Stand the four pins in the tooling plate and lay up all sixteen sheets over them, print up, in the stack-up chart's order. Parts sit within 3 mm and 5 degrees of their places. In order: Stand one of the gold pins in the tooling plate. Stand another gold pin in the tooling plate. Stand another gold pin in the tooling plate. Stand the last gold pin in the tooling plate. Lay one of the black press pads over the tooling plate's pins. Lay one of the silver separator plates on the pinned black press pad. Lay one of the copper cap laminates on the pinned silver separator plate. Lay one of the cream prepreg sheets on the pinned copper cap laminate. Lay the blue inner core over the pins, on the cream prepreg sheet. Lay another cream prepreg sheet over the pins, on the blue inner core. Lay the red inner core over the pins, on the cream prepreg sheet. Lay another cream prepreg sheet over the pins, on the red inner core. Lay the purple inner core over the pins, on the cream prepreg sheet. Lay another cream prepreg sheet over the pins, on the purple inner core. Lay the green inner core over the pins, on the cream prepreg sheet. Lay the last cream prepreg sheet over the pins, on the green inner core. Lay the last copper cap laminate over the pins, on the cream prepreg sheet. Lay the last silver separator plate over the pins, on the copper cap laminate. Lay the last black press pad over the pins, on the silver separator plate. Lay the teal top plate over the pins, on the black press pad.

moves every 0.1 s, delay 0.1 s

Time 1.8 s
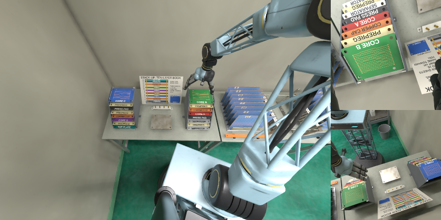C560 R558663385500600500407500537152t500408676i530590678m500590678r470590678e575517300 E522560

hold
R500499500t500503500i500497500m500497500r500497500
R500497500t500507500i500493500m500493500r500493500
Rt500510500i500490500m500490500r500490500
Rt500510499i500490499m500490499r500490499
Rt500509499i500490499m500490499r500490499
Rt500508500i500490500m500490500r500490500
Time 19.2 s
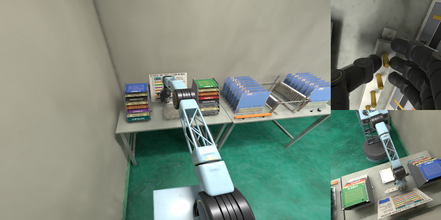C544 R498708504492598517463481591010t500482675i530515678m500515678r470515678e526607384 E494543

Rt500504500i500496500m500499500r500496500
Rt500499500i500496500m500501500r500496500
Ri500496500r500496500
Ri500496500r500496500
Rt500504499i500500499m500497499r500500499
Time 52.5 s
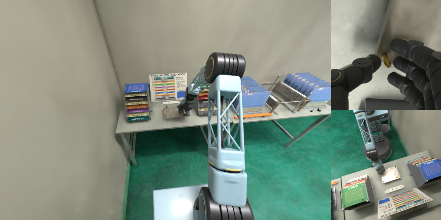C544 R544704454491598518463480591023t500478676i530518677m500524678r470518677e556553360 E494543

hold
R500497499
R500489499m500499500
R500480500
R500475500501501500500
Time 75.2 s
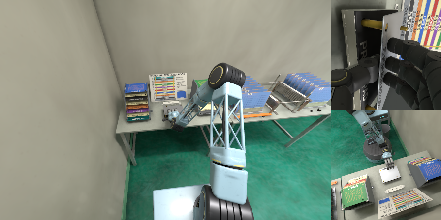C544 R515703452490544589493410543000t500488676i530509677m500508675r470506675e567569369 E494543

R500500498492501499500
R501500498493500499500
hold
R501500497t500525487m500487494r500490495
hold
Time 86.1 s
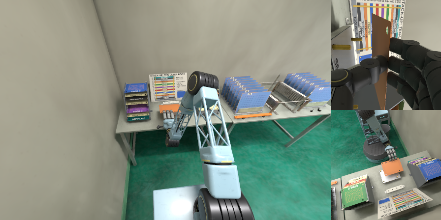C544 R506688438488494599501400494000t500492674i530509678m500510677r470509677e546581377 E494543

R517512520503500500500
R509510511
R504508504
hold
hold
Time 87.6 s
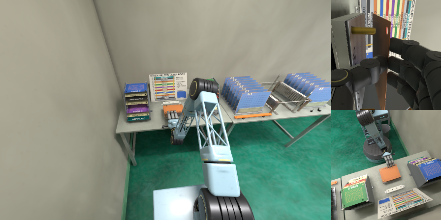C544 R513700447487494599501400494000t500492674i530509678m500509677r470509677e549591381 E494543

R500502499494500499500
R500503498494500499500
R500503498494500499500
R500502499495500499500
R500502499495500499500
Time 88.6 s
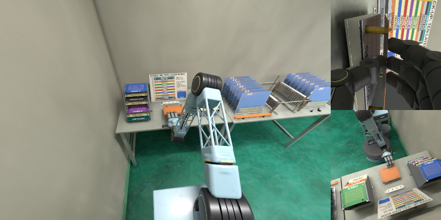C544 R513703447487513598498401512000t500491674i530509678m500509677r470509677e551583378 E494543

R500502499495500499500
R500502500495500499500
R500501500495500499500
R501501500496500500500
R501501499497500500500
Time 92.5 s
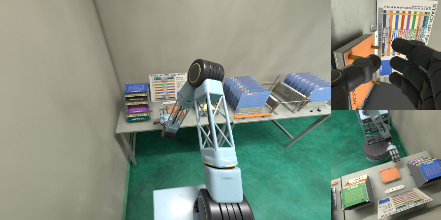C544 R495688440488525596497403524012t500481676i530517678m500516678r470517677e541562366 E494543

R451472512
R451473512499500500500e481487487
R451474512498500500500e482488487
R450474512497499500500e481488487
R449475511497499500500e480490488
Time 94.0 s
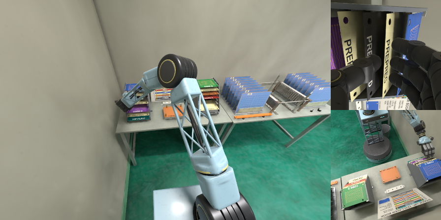C544 R425660458489547588494412546012t500481676i530517678m500516678r470517677e511554353 E494543

hold
hold
hold
hold
R500503506e503505506
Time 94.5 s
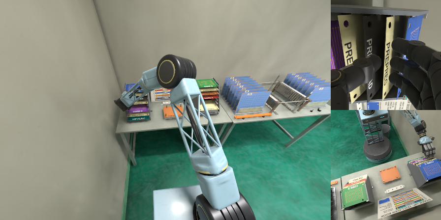C544 R425660458489547588494412547012t500481676i530517678m500516678r470517677e511554354 E494543

R499506512
R499509517499499501500
R498508517
R499506514
R499505511t500501500i500499500m500499500
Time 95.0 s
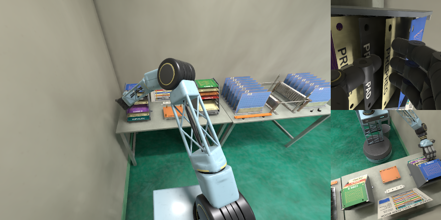C544 R424664465488548587494412548012t500481676i530517678m500516678r470517677e510560358 E494543

R499503506t500504500i500496500m500495500r500497500
R500501503
R500501502t500504500i500496500m500495500r500497500
Rt500504500i500496500m500495500r500496500
Rt500504500i500496500m500495500
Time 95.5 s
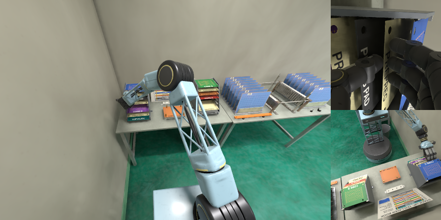C544 R424665467488548587495412547003t500485676i530512678m500511678r470514677e510561359 E494543

R501500499t500499500i500495500m500500499r500496501
Ri500495500m500501499r500496500
Ri500500499r500496500
R500500499t500512495i500495497m500493498r500496498
R501498492503500500500t500523489i500489494m500487495r500491495
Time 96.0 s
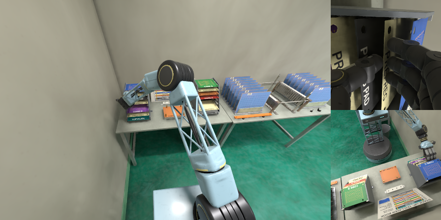C544 R424665467488548587495412547005t500484676i530510678m500512678r470510678e510561359 E494543

R502495483506500501500t500531484i500483493m500482493r500485492
R503489475511500501500t500528484i500484493
R504485471514500502500t500527485
R503481466516500502500
R504477462516501502500t500525486
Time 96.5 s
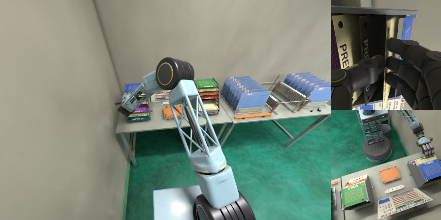C544 R425660457487532594497405532000t500490674i530508677m500508677r470509677e510557356 E494543

R505475457515501502500e494487486
R505477453512501501500e495486485
R506483452508501500500
R507488453505501500500t500522488i500484493m500483492r500485494
R513495462
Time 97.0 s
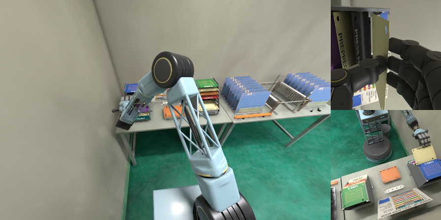C544 R429649431487512598499401512000t500491673i530509677m500509678r470509677e507548346 E494543

R521501474502501500500
R534507487
R544512495502500500500
R551514499502500500500e519500509
R553515500e520502510
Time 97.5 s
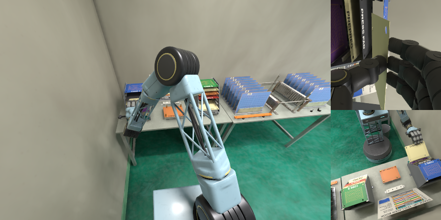C544 R444652424486510599499400510000t500491673i530508678m500508678r470509677e510545345 E494543

R553516500502501500500e519503511
R553516500e518506512
R552518502502500500500
R551519505503500500500
R549522508503500500500
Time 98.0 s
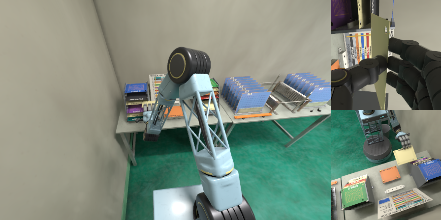C544 R474662425487506599499400506000t500491673i530508678m500508678r470509677e522548353 E494543

R547525512504501501500
R544528517504501501500
R541530521505500500500t500521489i500484492m500482491r500486493
R538531524505500500500
R536532525505500501500
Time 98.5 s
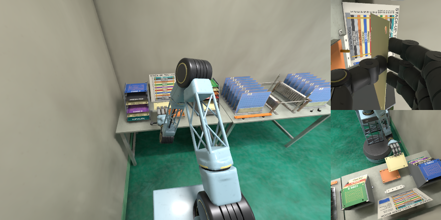C544 R494675433487500599500400500000t500491673i530508678m500508677r470509677e528560363 E494543

R534532526505500501500e516542526
R533531525505500500500e517542524
R529527521505500500500
R522523516504500500500
R514518510
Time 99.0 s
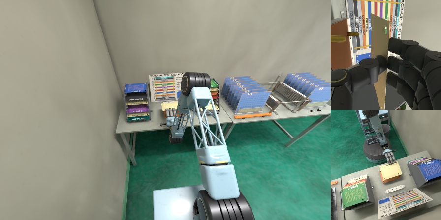C544 R511690445487491599501400491000t500491673i530508677m500508677r470509677e536580376 E494543

R507513505
R503506502
hold
hold
hold
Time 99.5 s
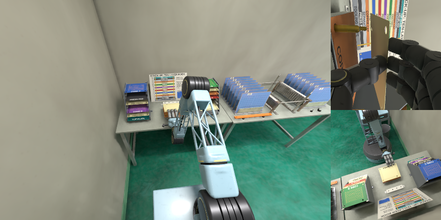C544 R514695447487490599501400490000t500491673i530508677m500508677r470509677e538587379 E494543

R499505499
R499510500500500501500t500521490m500481490
R499511500499500501500
R500507500498500500500
R500505499497500499500
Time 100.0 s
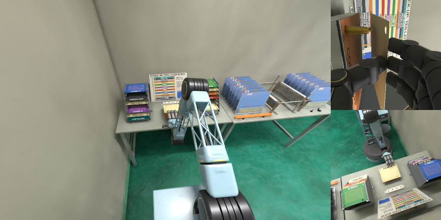C544 R513698447487491599502400491000t500491674i530508677m500508677r470509677e538589380 E494543

R500505499496500499500
R500505499496500499500
R501503499495500499500
R501503499494500499500
R500502499494500500500
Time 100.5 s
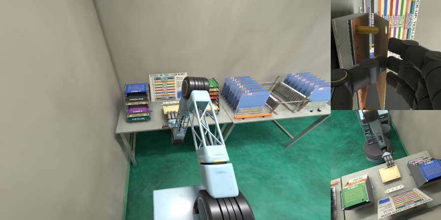C544 R513701447487499599500400499000t500491674i530508677m500508677r470508677e538587379 E494543

R500503498495500500500
R500503498495500499500
R501503499495500499500
R501503499494500499500
R501503499494500499500
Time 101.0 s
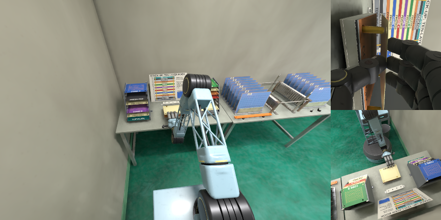C544 R513703447487509599499400509000t500490674i530508677m500508677r470508677e539582377 E494543

R500502499495500499500
R500501499495500499500
R500501499495500499500
R500501499495500499500
R500502500495500500500
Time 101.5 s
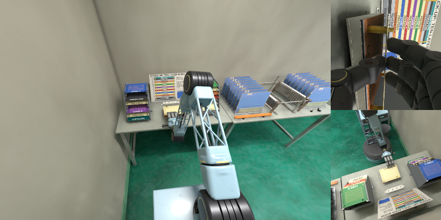C544 R513704446487516598498401516000t500490674i530508677m500508677r470508677e539578376 E494543

R500501500495500500500
R500500500496500499500
R500500499497500499500
hold
hold
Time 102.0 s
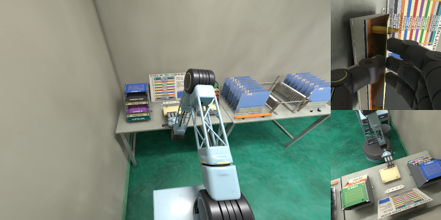C544 R513705447487522597497403522000t500490675i530508677m500508677r470508677e539575374 E494543

R500500499
Rt500516492i500488494m500485492r500490495
Rt500506498i500496499m500495498r500496499
R500499499t500499500i500501500m500501500r500501500
R500498499
Rt500499499i500501499r500501499
R500498499m500501499
Rt500498500i500503500m500503500r500503500
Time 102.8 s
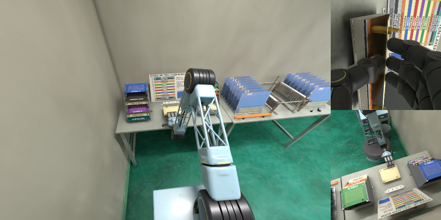C544 R513704446487523597497403522000t500487675i530510678m500510678r470510677e539574373 E494543

R501498497499500500500t500495500i500506500m500506500r500505500
R501499494498500500500t500493501r500505501
R501499491498500500500i500504501r500504501
R501499488498501500500t500497501m500502501
R501496484
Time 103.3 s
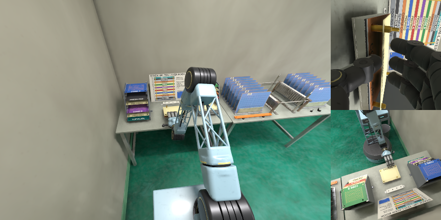C544 R514704444487525596497403524011t500481676i530515677m500515677r470515678e539572373 E494543

R499491480t500501500r500501500
R492484484
R482479493
R470474503501500500500
R462470510
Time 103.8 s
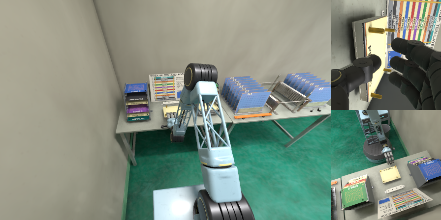C544 R510698437488526596497403525013t500481676i530516678m500516678r470516678e537566369 E494543

R457468513501500500500
R456468513
R456468513
R456469514e486482482
R455470514499500500500
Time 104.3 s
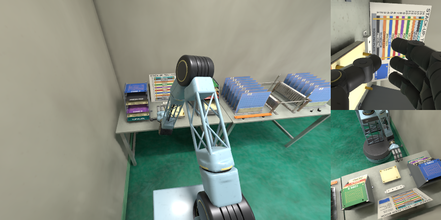C544 R489682443488524596498403524012t500481676i530516678m500516678r470516678e527554359 E494543

R455471514
R454471513498500500500
R454473514498500499500
R454473514497500499500
R453474514497499500500
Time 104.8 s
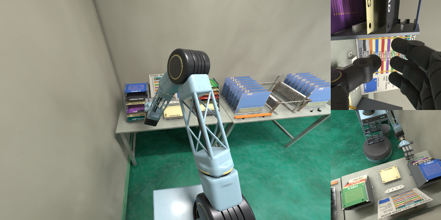C544 R465667450489526596497404526012t500481676i530516678m500516678r470516678e519547351 E494543

R453474514497500500500
R454476515496500500500
R453480515495500500500e486501495
R456484514494500499500
R461492514493500499500
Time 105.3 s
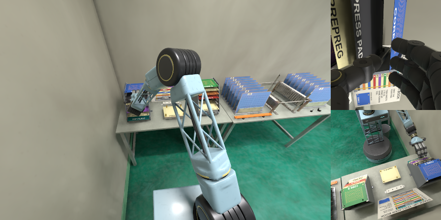C544 R441655458488533594497406533012t500481676i530516678m500516678r470516678e510546346 E494543

R464498512492499499500
R475501509493499500500
R485500506496500500500
R493500503498500500500
hold
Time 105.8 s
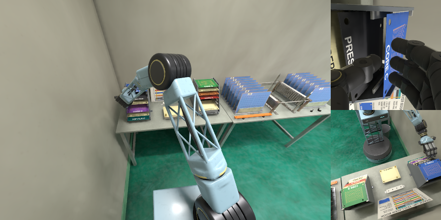C544 R425653463489543589496410543012t500481676i530516678m500516678r470516678e503549346 E494543

hold
hold
hold
hold
R500503506
R499506513500499500500
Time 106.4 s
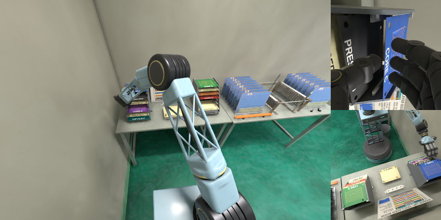C544 R424653463489544589496410544012t500481676i530516678m500516678r470516678e503550347 E494543

R498509518
R498509519
R498506515
R499504511500500500500t500502500i500498500m500498500r500499500
R500502506t500505500i500494500m500494500r500495500
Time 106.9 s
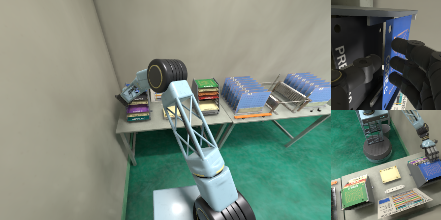C544 R423657471488544589495410544012t500481676i530516678m500516678r470516678e502555351 E494543

R500501504
Rt500505500i500494500m500494500r500495500
Rt500505500i500499500m500499500r500495500
Rt500501500r500495500
Rt500505498i500495498m500496498r500498499
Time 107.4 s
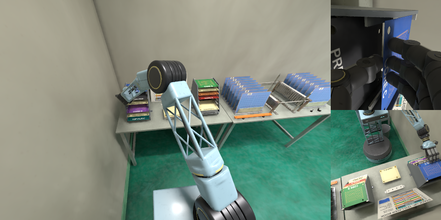C544 R423657473488544589495410544001t500486676i530511678m500511678r470511679e501557352 E494543

Rt500516492i500489495m500489495r500492496
Rt500526486i500483493m500483493r500486493
R500500499t500529483i500483492m500483492r500484492
R501498491502500500500t500528484m500484493r500485493
R502494482505500500500i500484493
R503488472510500501500
R504483466514500502500
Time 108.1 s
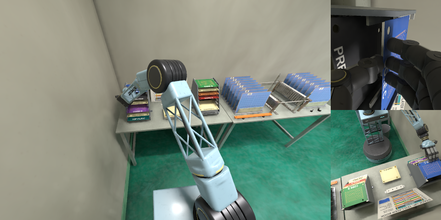C544 R423656470488540591495409540000t500488675i530509678m500509677r470509677e501555350 E494543

R504478461515500502500e499484485
R505474457515500502500e499483484
R506475453513500501500e498482481
R506480451510501501500t500524487i500484493m500484493
R507486452506501501500
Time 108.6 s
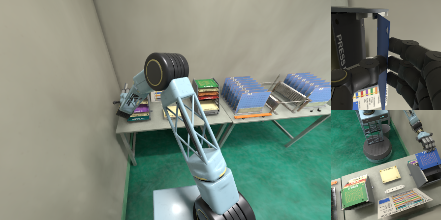C544 R426645449486517598498401517000t500491673i530508678m500509677r470509677e501547342 E494543

R510492457503501500500
R518499468502501500500
R526505479502501500500
R539512490
R548515496502500500500
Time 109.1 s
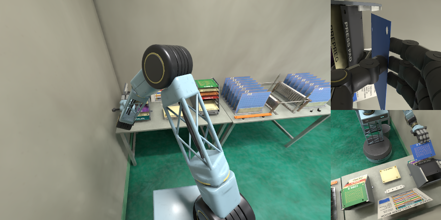C544 R433643430487511598499401511000t500491673i530509678m500509678r470509677e502539334 E494543

R552517498502500500500
R552518498502501500500
R551518498502501500500
R552518499
R552520501502500500500t500522488i500483492r500485493e517510519
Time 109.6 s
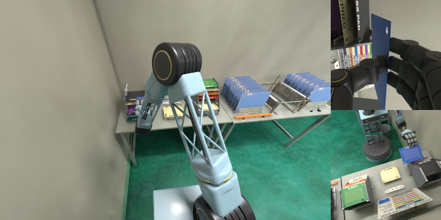C544 R459651429487508599499400508000t500491673i530509678m500509678r470509677e509539338 E494543

R550523503503500500500e516516524
R548527506503500500500e513522529
R545529510504500500500
R542531514504501501500
R539534518505501501500
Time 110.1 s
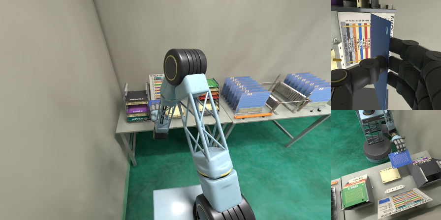C544 R487665432487503599500400503000t500491673i530508678m500509678r470509677e518552354 E494543

R537535520505500500500
R536537521505500500500
R534536521505500501500
R532535521505500501500
R528531518505500500500
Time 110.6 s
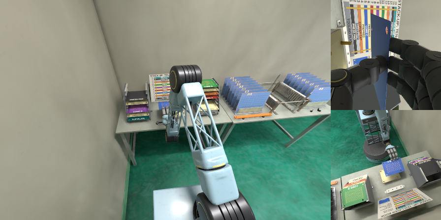C544 R503682441487496599501400496000t500491673i530508678m500509678r470509677e522570368 E494543

R523526514504500500500
R514519508
R507514504501500500500
R502507501
hold
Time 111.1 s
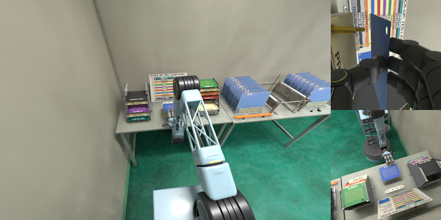C544 R513694448487490599501401490000t500491673i530508678m500509678r470509677e526585377 E494543

hold
R500500500t500521489i500482491m500483492
R500501500
R500505500
R500509501
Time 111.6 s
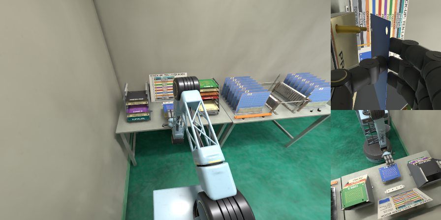C544 R513695448487490599501401490000t500491673i530508678m500508678r470509677e526587377 E494543

R500510501499500500500
R500507500498500500500
R500505499497500500500
R500505499496500499500
R500504499495500499500
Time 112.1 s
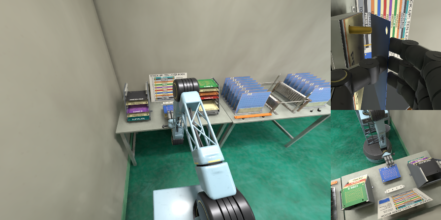C544 R513699448487492599501400493000t500491674i530508678m500508678r470509677e526589378 E494543

R500502499495500499500
R501503499494500499500
R501504498494500499500
R501503498495500499500
R500502499495500499500
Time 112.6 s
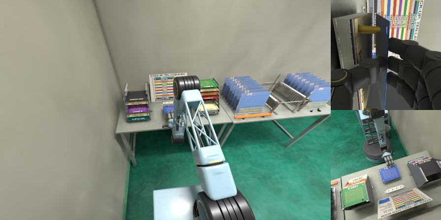C544 R513702448487502599499400502000t500491674i530508678m500508678r470509677e526584376 E494543

R500502499494500499500
R500503498494500500500
R500503499495500500500
R500502499495500499500
R500500499495500499500
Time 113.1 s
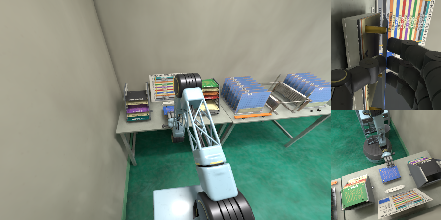C544 R513703447487511599499401510000t500490674i530508678m500508678r470509677e527580375 E494543

R500501499495500499500
R500502499495500499500
R500501499495500499500
R500500499495500499500
R501501499495500499500
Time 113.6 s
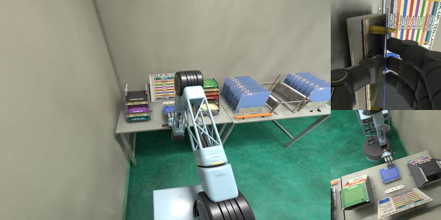C544 R513704447487518597497402518000t500490674i530508678m500508678r470509677e527576373 E494543

hold
hold
hold
R500499499t500512495i500491496m500491497r500492497
Rt500501500i500499500m500499500r500499500
R500498499t500499500i500501500m500501500r500501500
